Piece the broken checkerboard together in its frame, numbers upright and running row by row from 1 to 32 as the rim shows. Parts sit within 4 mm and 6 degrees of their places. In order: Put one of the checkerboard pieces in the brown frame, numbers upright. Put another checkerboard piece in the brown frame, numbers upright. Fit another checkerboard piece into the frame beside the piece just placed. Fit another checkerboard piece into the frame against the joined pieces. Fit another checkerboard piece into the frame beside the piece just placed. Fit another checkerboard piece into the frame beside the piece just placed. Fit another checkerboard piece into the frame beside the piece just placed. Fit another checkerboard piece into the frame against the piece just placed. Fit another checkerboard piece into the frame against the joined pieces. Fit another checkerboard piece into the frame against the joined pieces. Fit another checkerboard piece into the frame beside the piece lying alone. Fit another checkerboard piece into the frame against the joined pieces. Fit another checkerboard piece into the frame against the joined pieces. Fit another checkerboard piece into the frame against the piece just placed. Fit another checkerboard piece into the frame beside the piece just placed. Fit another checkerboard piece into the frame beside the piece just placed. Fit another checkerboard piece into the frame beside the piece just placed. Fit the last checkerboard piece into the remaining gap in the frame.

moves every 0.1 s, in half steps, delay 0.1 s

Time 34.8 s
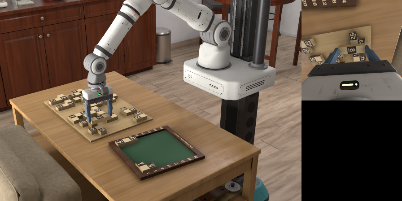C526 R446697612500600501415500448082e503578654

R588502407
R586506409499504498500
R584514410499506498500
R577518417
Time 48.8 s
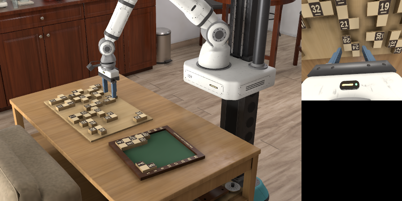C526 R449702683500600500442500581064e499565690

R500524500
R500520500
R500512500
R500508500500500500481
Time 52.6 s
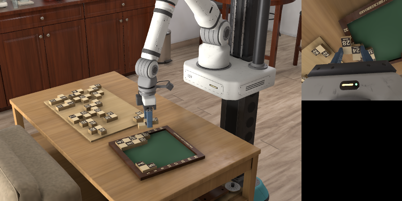C526 R494699604500600501523500403055e526563646

R523514459497460499500
R512510478499476498500
R505506492
hold
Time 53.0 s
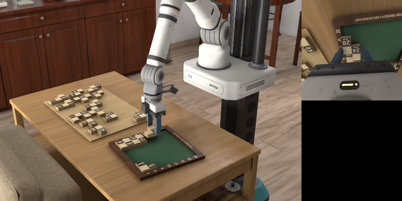C526 R498702596500600500547500412055e529566640

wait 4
R500500500
R502502499
R502506499
R501508502
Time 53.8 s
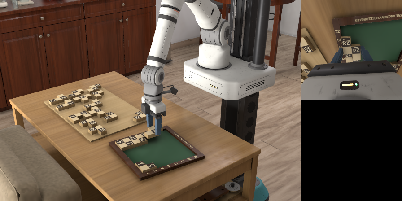C526 R499702596500600500547500412055e529567639

R499510503500498500500
R498512501
R498514501
R498514501
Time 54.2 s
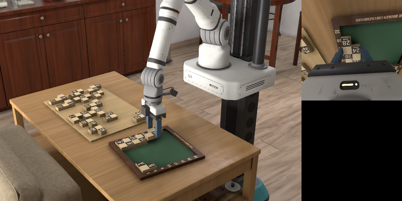C526 R498704596500600500548500412055e528568638

R498510501
R497508499
R498508501
R500506500
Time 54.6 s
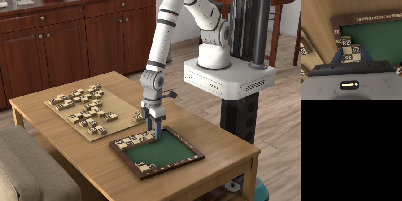C526 R498707596500600500548500412055e527570637

hold
R500500500500500500510
R500500500500500500506
hold
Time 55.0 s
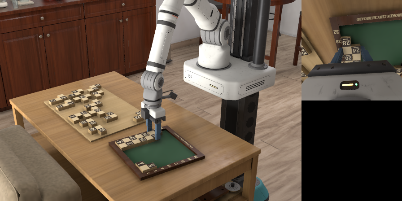C526 R498707596500600500548500412059e527570637

hold
hold
R501496502
R501490502
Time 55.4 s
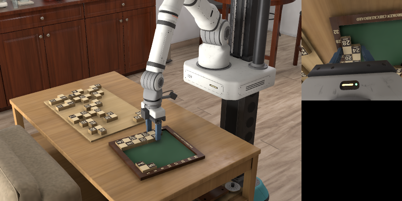C526 R498707596500600500548500412061e527570637

R500480500
R498474501
R492470505500504500500
R484470515500512500475
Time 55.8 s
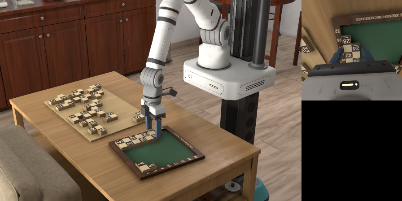C526 R498703596500600500548500412061e528568638

R463474531500528500500
R442480550500544500500
R420490568500558500500
R410494578501566502500
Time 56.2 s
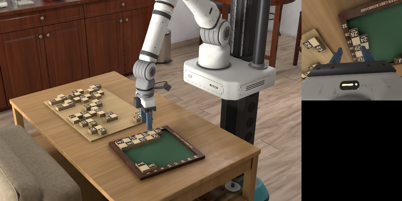C526 R489699604501600500526500404061e525565644

R405498581501570502500
R403500582501572502500
R403502582500572500500
R403502582500570500500
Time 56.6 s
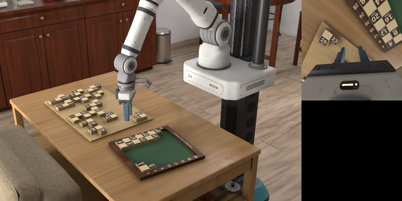C526 R470698620500600500478500403037e515565654

R403504582503570501500
R405508581503570501500
R412512574501564502500
R427514564500554500500
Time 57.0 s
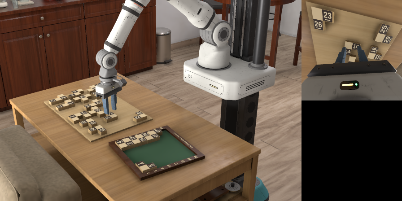C526 R451700637500600500434500425036e505569663

R452512543500536500500
R472508523501520502500
R489504509501508502500
hold
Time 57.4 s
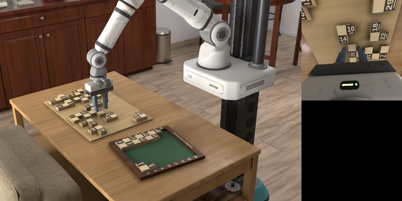C526 R442702645500600500419500442036e498573669

hold
hold
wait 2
R500508500
R500516500
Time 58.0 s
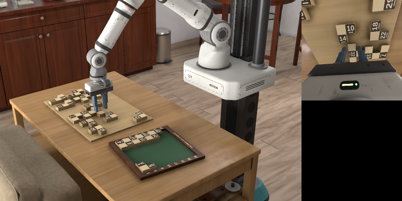C526 R442702645500600500419500442036e498573669

R500522500
R498520501
R500514500
R500508500500500500481
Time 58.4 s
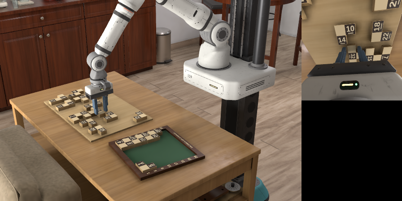C526 R442706645500600500419500442036e496576668

hold
hold
hold
R500498500
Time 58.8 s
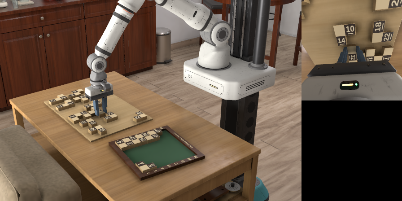C526 R442707645500600500419500442027e496576668

R500492500
R500484500
R500474500
R503468501
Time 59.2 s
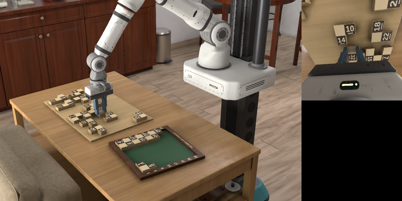C526 R441705645500600500419500442026e496575668

R507466496500502500500
R518468488
R544476472500502500500
R568482454500502500500
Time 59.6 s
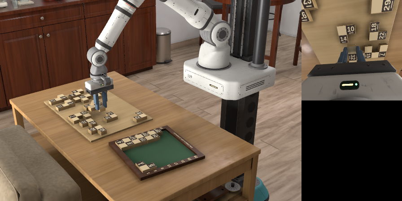C526 R444698643500600500418500443026e501570668

R590490440500504500500
R600494430500506500500
R608498428
R610498427499504498500
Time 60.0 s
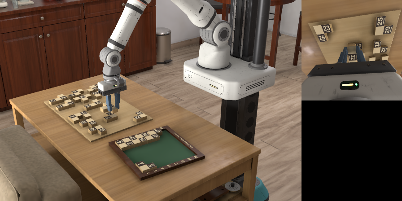C526 R459697632499600500417500445026e509565662

R610498427499506498500
R609500425
R609502425500506500500
R610504427500506500500
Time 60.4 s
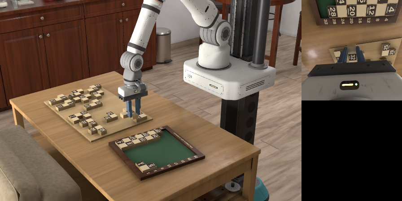C526 R481696617500600500415500448026e520562653

R610508427500506500500
R605512427499504498500
R597518433499504498500
R583520444499504498500
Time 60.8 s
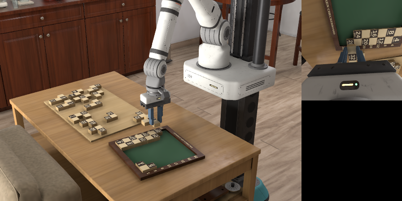C526 R503698602499600500413499451026e532561643

R556518461
R531512478
R512506492
hold
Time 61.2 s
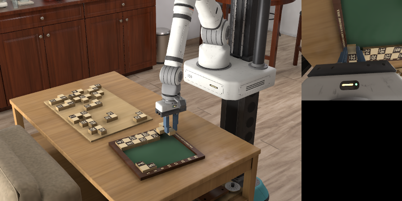C526 R515702594500600500412500453026e538564637

hold
hold
hold
R500502500
R500504500
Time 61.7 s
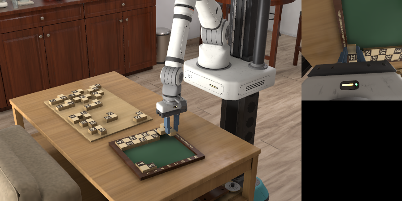C526 R516702593500600500412500453026e538564637

R500506500
R500506500
R500508500
R500510500
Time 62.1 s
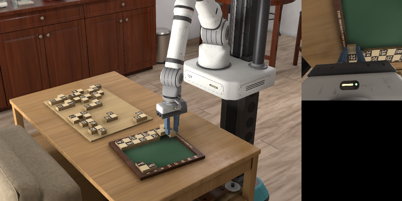C526 R516703593500600500412500453026e538565636

R500512500
R499512503
R499512503
R499510503
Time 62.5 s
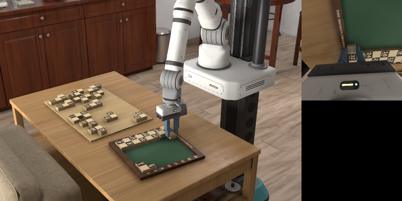C526 R516706593500600500412500452026e537566635

R500508500
R500506500
hold
R501500502500498500510
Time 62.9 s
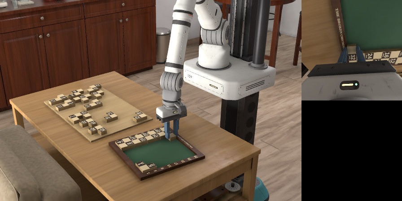C526 R515707594500600500412500453026e537567634

R501500502500498500507
hold
R500500500
hold
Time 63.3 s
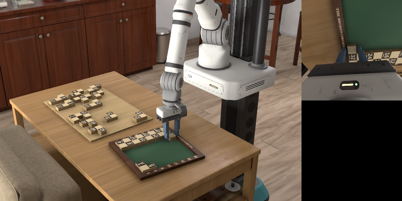C526 R516707594500600500412500452033e537567634

R500494500
R500488500
R500480500
R498476501
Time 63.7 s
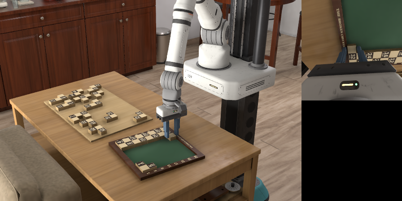C526 R516706594500600500412500452033e537567634

R495472508500504500500
R488470518500508500531
R468472542500514500500
R448480567500522500500
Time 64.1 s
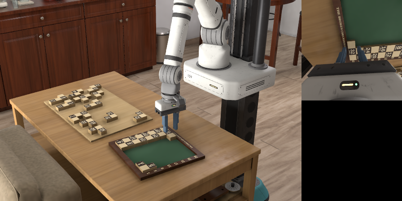C526 R514700596500600499411500455038e538563638

R432490589500532500500
R423496602502536499500
R419498610502538499500
R417498611501538502500
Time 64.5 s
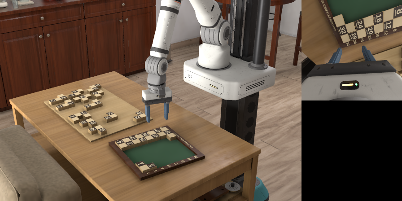C526 R500698614501600500403500475064e530559648

R417498611501538502500
R418500608501538502500
R416500609500538500500
R417500611501538502500
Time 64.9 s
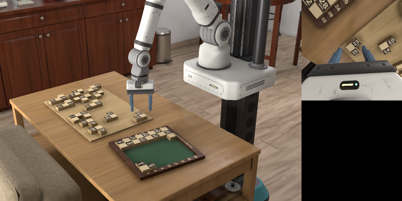C526 R484698636500600499400500502064e520557661

R417500611503538501500
R419500610503538501500
R416500609500538500500
R416500609501538502500
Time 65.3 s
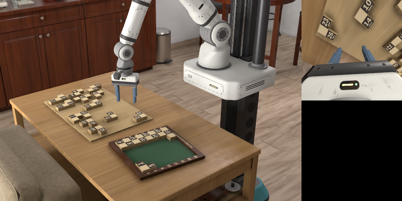C526 R467698659500600500404500528064e511558674

R414500610501538502500
R416500609503538501500
R416500609500538500500
R416502609500538500500
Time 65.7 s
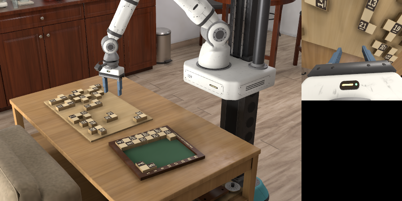C526 R451698681500600500415500552064e503562688

R416506609501538502500
R419510607503538501500
R427514597503534501500
R437514583501530502500
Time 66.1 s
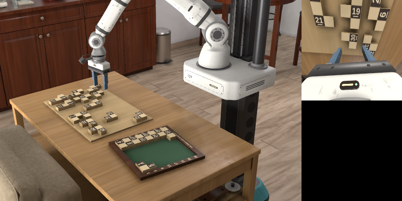C526 R435700703500600500432501573064e495569701

R456512557501520502500
R476508532500512500500
R490504511
R497500502
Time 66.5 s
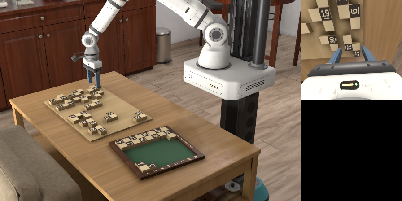C526 R427702714500600499442501581064e490575708

hold
hold
hold
R500510500
R501518502
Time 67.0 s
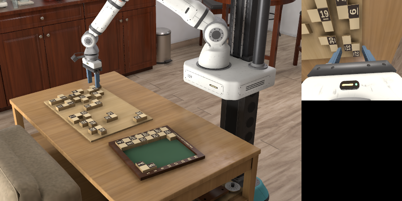C526 R426702714500600500441500581064e490575708

R501522502
R500518500
R500514500
R500508500500500500481
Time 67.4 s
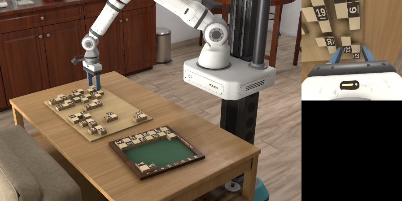C526 R427706714500600500441500581064e488578708

hold
R500500500
hold
hold
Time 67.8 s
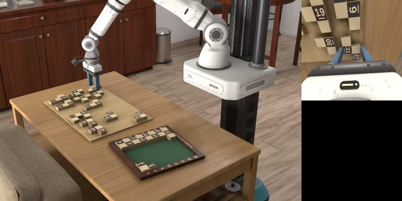C526 R427707714500600500441500581055e488578708

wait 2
R500494500
R500486500
R500474500
R502466499
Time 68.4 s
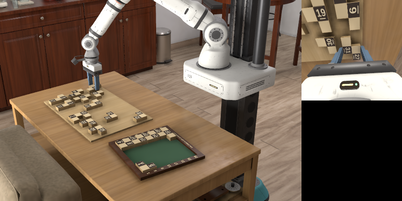C526 R427705714500600500441500581055e488578708

R505464492500498500500
R512470482500494500500
R531476459500486500500
R547482436500480500500
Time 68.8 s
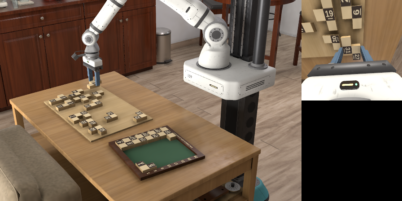C526 R428699711500600500439500579055e491573707

R564488411500472500500
R572496398500468500500
R576498393500466500500
R576498393500464500500
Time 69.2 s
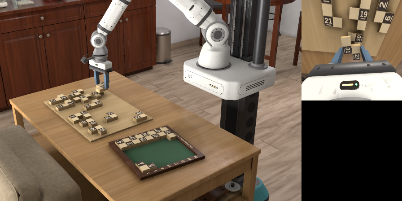C526 R441697693500600500425500566055e497566698

R575498392499464498500
R575500392499466498500
R576500393499466498500
R576500393499466498500
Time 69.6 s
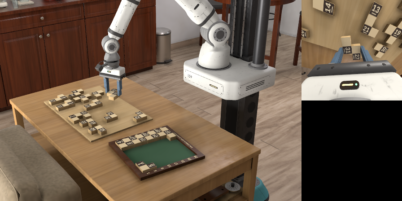C526 R456697671500600500411500546055e504561685

R576498393499464498500
R575500392500464500500
R575500392498466501500
R576500393499466498500
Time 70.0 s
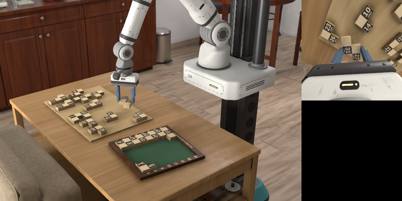C526 R471697650500600501402500522055e512558672

R575498395499466498500
R574498393499464498500
R575500392497464499500
R575500392497466499500
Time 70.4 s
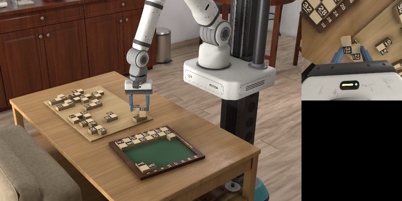C526 R486697628500600501400500498055e521558660

R575500392500466500500
R575502392500466500500
R575508392499464498500
R574514393499466498500
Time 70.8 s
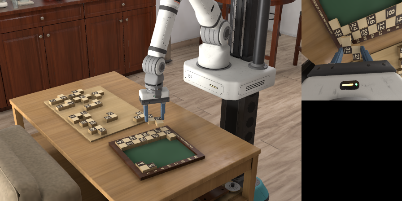C526 R501697606500600501403500474055e530559647

R566518403499470498500
R558520417499474498500
R538518444497482499500
R523512469498490501500
